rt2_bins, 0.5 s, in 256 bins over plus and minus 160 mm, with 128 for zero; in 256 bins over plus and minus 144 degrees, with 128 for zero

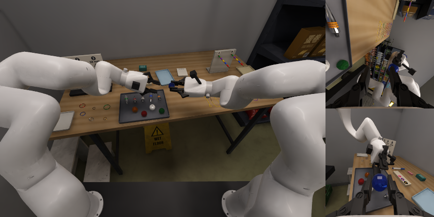R 538 -67 181, 18 98 -3, 97 -17 18, 33. L 563 41 158, 2 -94 -35, 24 -34 91, 43. Camera -24 -1 644, 66 0 -75, -1 -100 0

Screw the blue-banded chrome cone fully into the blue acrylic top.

0 126 118 128 125 114 129 255 148 142 99 164 117 129 132
